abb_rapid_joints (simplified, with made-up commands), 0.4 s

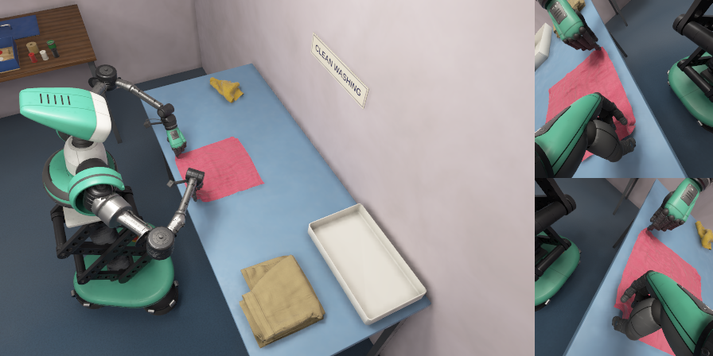R joints 76 62 -75 119 91 -67 -33, 411 -147 841, -1 -19 -98, 8 98 -19, 16, tips 15 25 124, 15 68 125, 6 44 74, -10 41 64, -22 40 59. L joints 103 62 -106 119 99 -56 -33, 413 151 839, -2 20 -98, -9 98 20, 14, tips 16 -26 124, 15 -67 125, 6 -44 72, -10 -40 66, -21 -39 60. Torso joints 206. Base. Camera 220 -1273 2320, 28 57 -77, 91 -42 2
T_ROB_R: MoveAbsJ [75.6,62.1,-75.0,118.9,90.6,-67.4,-32.8], v10, fine, tool0;
T_ROB_R: g_MoveTo 15.6;
T_ROB_R: Set_thumb [15.1,25.3,124.4];
T_ROB_R: Set_index [15.0,68.3,125.4];
T_ROB_R: Set_middle [6.5,43.5,74.0];
T_ROB_R: Set_ring [-9.9,40.9,64.2];
T_ROB_R: Set_little [-21.6,39.5,59.1];
T_ROB_L: MoveAbsJ [103.1,62.3,-105.8,118.7,98.9,-55.9,-33.5], v10, fine, tool0;
T_ROB_L: g_MoveTo 14.3;
T_ROB_L: Set_thumb [15.6,-26.0,124.3];
T_ROB_L: Set_index [15.3,-67.1,125.3];
T_ROB_L: Set_middle [6.3,-43.6,71.5];
T_ROB_L: Set_ring [-9.7,-40.4,65.7];
T_ROB_L: Set_little [-21.2,-39.3,59.6];
Set_torso [206.0];
Set_base [0.0,0.0,0.0];

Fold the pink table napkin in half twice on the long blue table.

T_ROB_R: MoveAbsJ [76.9,64.9,-75.0,118.8,95.4,-65.9,-36.6], v40, fine, tool0;
T_ROB_R: g_MoveTo 17.5;
T_ROB_R: Set_thumb [15.0,24.3,124.4];
T_ROB_R: Set_index [14.8,69.1,125.4];
T_ROB_R: Set_middle [6.4,43.5,74.0];
T_ROB_R: Set_ring [-9.9,39.9,65.8];
T_ROB_R: Set_little [-21.4,39.5,59.2];
T_ROB_L: MoveAbsJ [102.9,65.7,-104.2,119.0,102.5,-55.5,-37.7], v40, fine, tool0;
T_ROB_L: g_MoveTo 17.4;
T_ROB_L: Set_thumb [15.0,-23.7,124.3];
T_ROB_L: Set_index [15.3,-69.5,125.3];
T_ROB_L: Set_middle [6.3,-43.5,74.5];
T_ROB_L: Set_ring [-9.8,-40.3,65.4];
T_ROB_L: Set_little [-20.9,-39.5,59.2];
Set_torso [206.9];
Set_base [-0.2,0.0,0.0];
